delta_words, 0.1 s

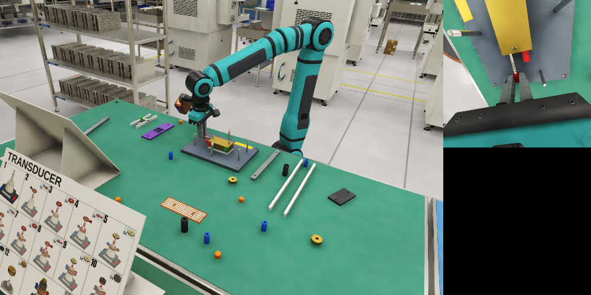R -45 609 1151, 7 99 13, -50 15 -86, 11. Camera 1460, 3 50 86, 100 -6 0

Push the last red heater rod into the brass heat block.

R right 7 near 4 tipaway 0 close 11
